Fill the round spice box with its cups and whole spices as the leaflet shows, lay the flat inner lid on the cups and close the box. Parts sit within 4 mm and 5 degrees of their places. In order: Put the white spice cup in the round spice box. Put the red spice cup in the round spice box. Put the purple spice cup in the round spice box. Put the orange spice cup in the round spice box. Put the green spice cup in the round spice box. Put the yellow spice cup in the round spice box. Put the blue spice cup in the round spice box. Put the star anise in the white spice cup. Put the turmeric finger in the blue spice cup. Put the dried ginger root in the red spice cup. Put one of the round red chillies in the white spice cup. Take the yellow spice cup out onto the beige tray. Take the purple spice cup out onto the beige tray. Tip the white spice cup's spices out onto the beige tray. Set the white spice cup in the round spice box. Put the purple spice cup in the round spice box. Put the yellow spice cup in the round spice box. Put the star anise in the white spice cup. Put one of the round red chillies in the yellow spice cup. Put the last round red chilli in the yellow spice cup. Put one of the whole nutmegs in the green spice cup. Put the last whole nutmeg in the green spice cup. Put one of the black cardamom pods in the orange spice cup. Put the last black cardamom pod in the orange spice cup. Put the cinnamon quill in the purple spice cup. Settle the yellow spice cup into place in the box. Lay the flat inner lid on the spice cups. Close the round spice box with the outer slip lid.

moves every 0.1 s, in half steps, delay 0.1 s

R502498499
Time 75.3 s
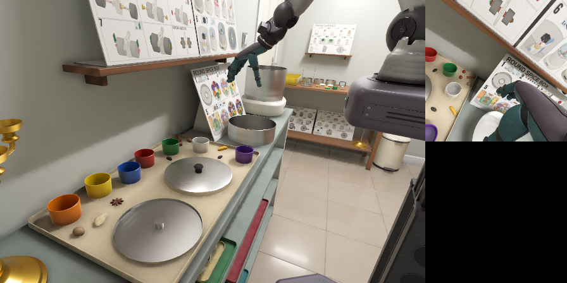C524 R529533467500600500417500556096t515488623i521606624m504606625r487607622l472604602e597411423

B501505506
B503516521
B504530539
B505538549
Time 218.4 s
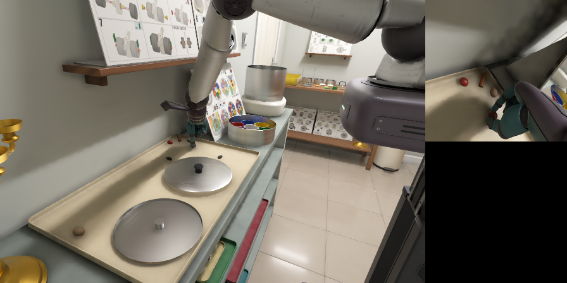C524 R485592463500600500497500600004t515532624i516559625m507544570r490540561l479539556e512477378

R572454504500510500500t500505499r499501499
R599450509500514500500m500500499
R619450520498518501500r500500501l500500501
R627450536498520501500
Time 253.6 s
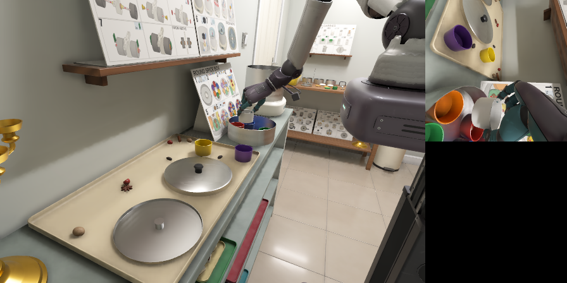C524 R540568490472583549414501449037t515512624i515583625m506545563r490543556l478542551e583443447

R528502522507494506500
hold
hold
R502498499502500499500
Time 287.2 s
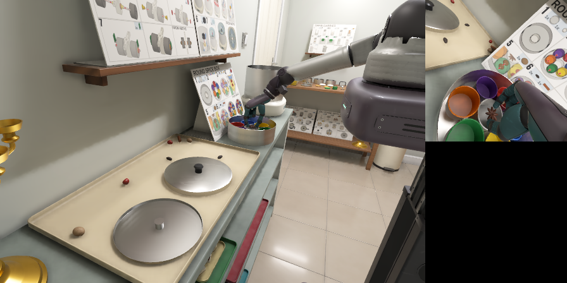C524 R547583497500600500400500504013t515528624i516567625m507545564r490542558l478541552e640496452

R498498496
hold
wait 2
Rt501505499i500495499
Rt500502500i500498500
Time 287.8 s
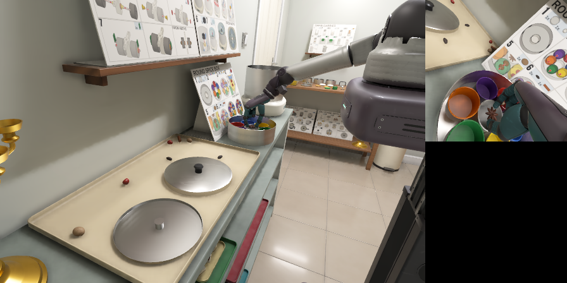C524 R547583497500600500400500504013t515528624i516567625m507545564r490542558l478541552e640496452

Rt500499500i500501500
Rt500497500i501503500
Ri500502500
hold
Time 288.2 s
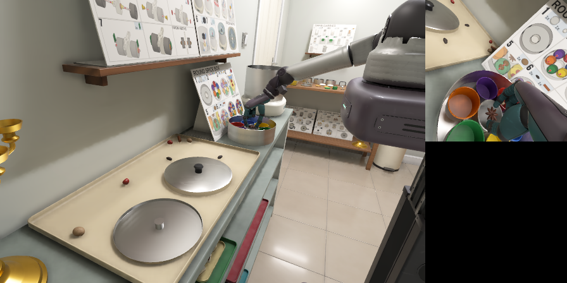C524 R547583497500600500400500504016t515526624i516569625m507545564r490542558l478541552e640496452

R501496497t500497500i500499500m500499503r500500502l500500502
R499482498500502500500i500499500m500499506r500498503l500499504
R495464494500504500500i499500500m500499507r500497504l500499503
R480446481500512500500m500500506r500498504l501498503
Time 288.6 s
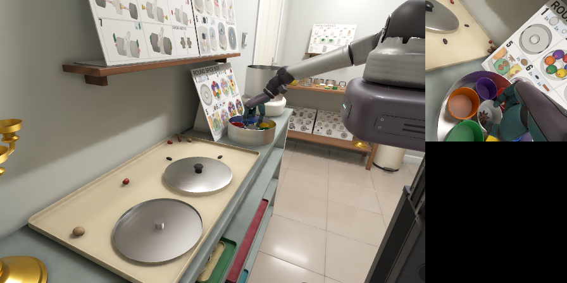C524 R547582497500600500400500504018t515524624i516569625m507543569r490541560l478540555e640496452

R466440465500518500500i500501500m500499503r500499503l501499503e493430503
R461444459500522500500m500500502l501499503
R464454461500520500500m500500502r500500502
R477470473l500500502
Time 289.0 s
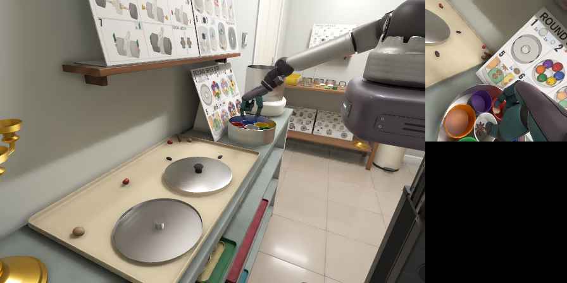C524 R542573492500600500401500514019t515523624i515570625m507543573r490539564l479539558e639485453

hold
R497494493501502502500r500501501
Rr500501501
R501498497
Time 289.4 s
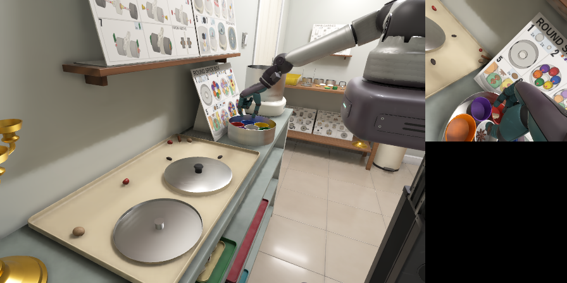C524 R540570490500600500402500518019t515523624i515571625m507543574r490540565l478539560e637479453

hold
Rt500499500i499502500
Rt500492502i499510502
Rt500479501i499523501
Rt500470499i500529499
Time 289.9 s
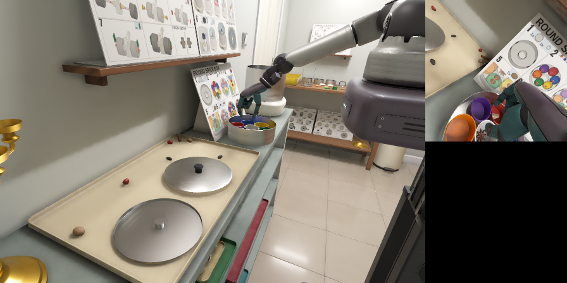C524 R540570490500600500402500518026t515519625i515577627m507543574r490540566l478539560e638479453

Rt500473497i501525497
hold
hold
hold
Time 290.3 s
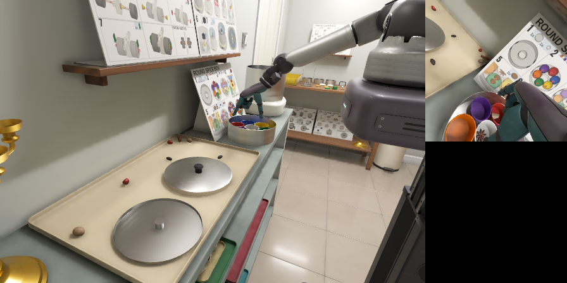C524 R540570490500600500402500518069t515489623i515604624m507543574r490540566l478539560e638479453

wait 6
R481500478t500515501i499488501
R457504456t500517499
R430508429500502500500t500515497i500488500
R410512411t500510491i500490490e391422522
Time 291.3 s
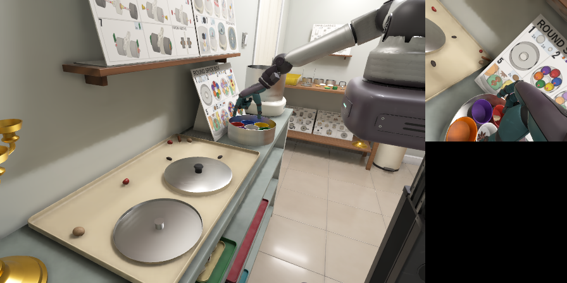C524 R537571488500600500402500518054t515500624i515594626m507543574r490540566l478539560e635477454

R399514401t501511484i501489484e345402517
R397514398500502500500t501510486i501489484e301382500
R402512398t501511490i501490490e264370471
R407510404500502500500t501510497i502489497e252382441
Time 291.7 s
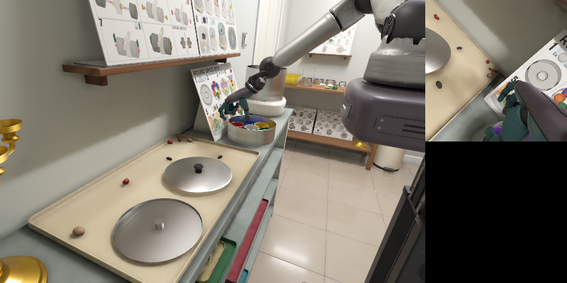C524 R522573473500600500402500519032t516515610i516580611m507543574r490540566l478539560e613462457

R407508409t500504499i501497498m500500499l501500499
R404506408t500498500i500499500m499500500l501500500
R400506403503502501500t500501500i500498500
R398510399
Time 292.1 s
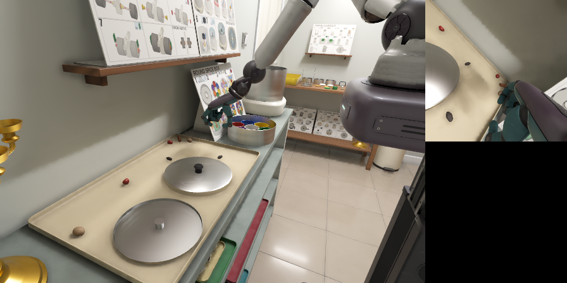C524 R506575458500600499402500520021t516521606i517572607m506543574r490540566l479539559e575446447

R397512398502502499500
R397512398t500504499i500496499
R397512398500502500500t501511497i502489496m501500497r500500498l500500498
R397512398t500501500i500501500m501500500r500500501l500501500
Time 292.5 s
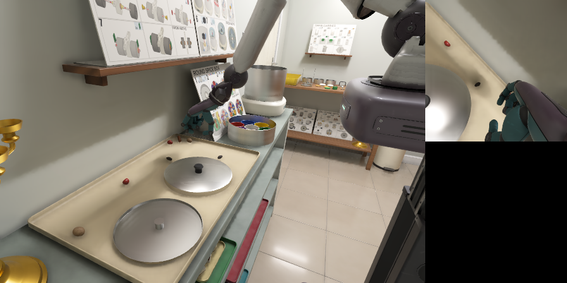C524 R489577442500600500402500521017t517524606i517569608m506543574r490540566l479539560e549444431

R397514398500502500500i499503501r500500501
R397514398i499506502r500500501l500500501
R397514398502502499500
R397512398503502501500
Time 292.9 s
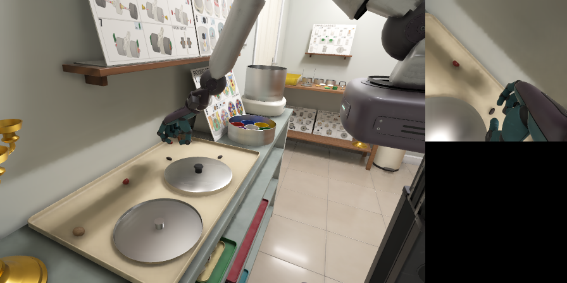C524 R471580426500600500402501522015t517526606i517568607m507543574r490540566l479539560e533447414

R399512397501502502500
R399512397501502502500
R410512410
R425508424
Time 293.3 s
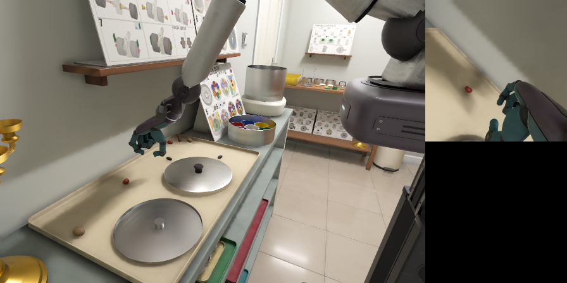C524 R454582409500600500403500523016t517525606i517569608m507543574r490540566l479539560e522453395

R450504450501502502500
R474500472
hold
R499498498500500500500
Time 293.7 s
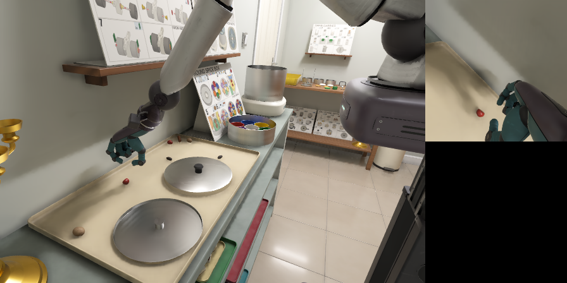C524 R444584399500600500403500524016t517525606i517569608m507543574r490540566l479539560e518457383

hold
hold
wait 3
R504498505
hold
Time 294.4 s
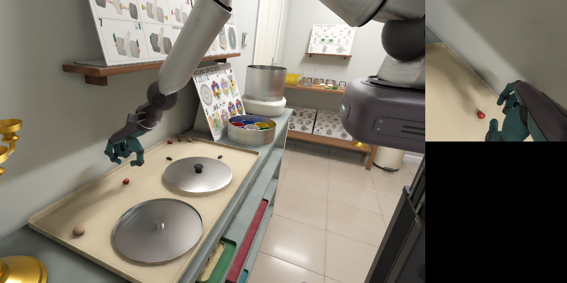C524 R443584399500600500403500524016t517525606i517569608m507543574r490540566l479539560e517458383

R504498505
hold
hold
R503502501
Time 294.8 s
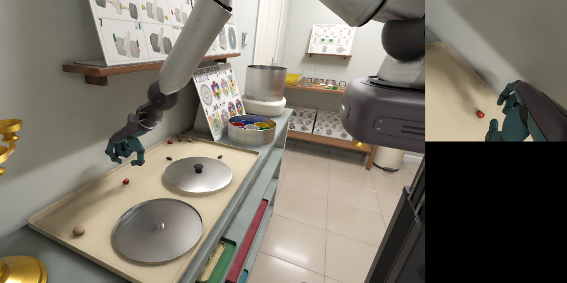C524 R444584399500600500403500524016t517525606i517569608m507543574r490540566l479539560e518458383

R502518495500498500500
R500536491500494500500
R499552487500492500500
R498556490500492500500
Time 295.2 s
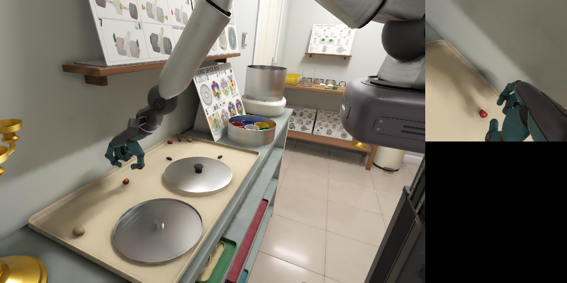C524 R443587398500600500403500522016t517525606i517569608m507543574r490540566l479539560e517460383

R498552492
R500542496
R502532499
R503524501
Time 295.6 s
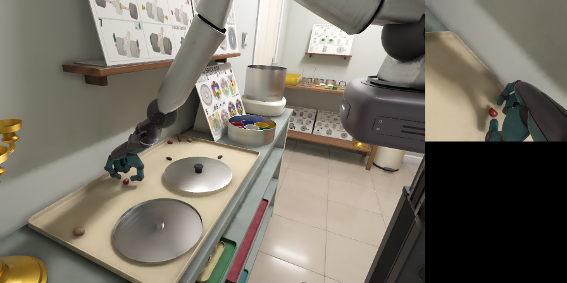C524 R443596397501600500402501520016t517525606i517569608m507543574r490540566l479539560e514467384

R503516501
hold
hold
hold
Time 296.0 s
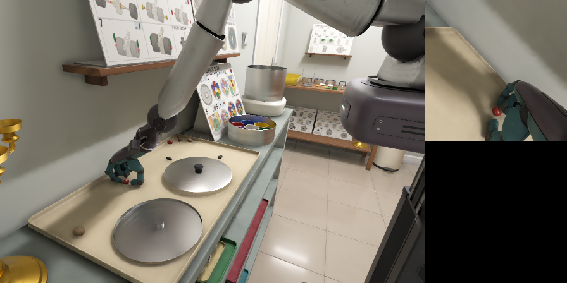C524 R443598397500600500402500520016t517525606i517568607m507543574r490540566l479539560e514470384

hold
hold
R504502498
Ri499501501
hold
hold
Rt501505500i501496501
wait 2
Ri500496501
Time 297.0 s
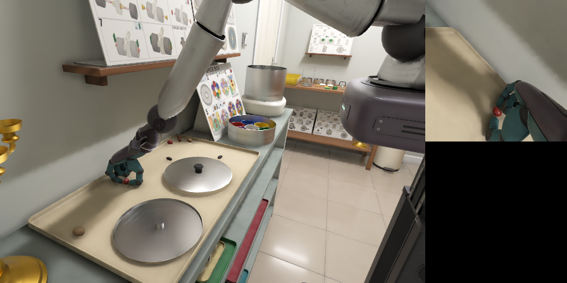C524 R442598397500600500402500520010t517529606i518565607m507543574r490540566l479539560e513470384

Rt500501500i500496501
Rt500497500i500496500
R504502500500500500500i500495500
hold
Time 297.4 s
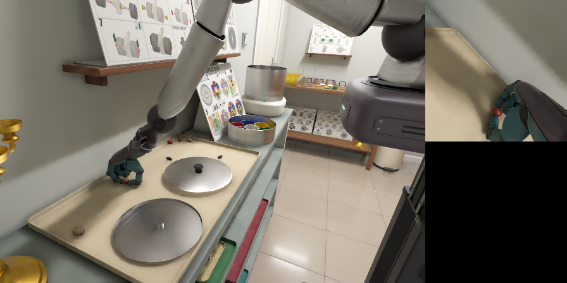C524 R442598397500600500402500520008t518529606i518561607m507543574r490540566l479539560e513470384

Ri501496501
Ri501496501
Ri501496501
Rt500501500i499500500
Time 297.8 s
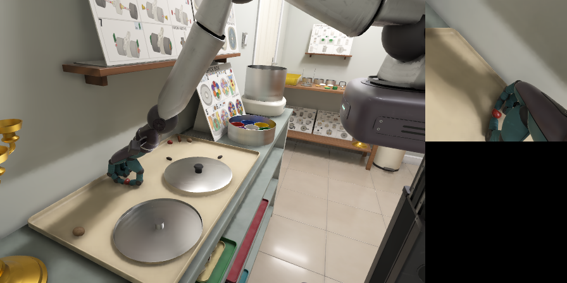C524 R442598397500600500402500520008t518527606i519556608m507543574r490540566l479539560e513470384

Rt500504499i500499499m500500499r500500499l500500499
Rt500505498i500498498m500500497r500500497l501500497
R505498502
R505490502t500503499i500496499m500500497r500500497
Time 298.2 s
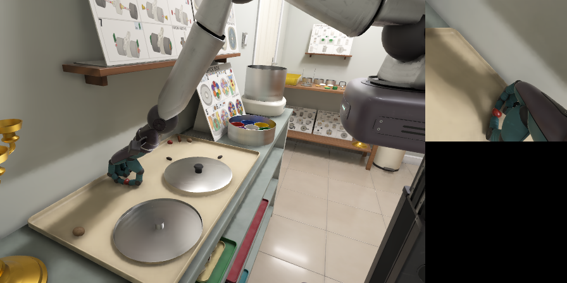C524 R442598397500600500402500520005t518530606i519557607m507543572r490540564l479539558e513470384

R503482503m500500497r500500497l500500497
R503472501t500501500i501495498m500500497
R503464501m500500497r500500497
R503462501m500500497r500501497l500501498
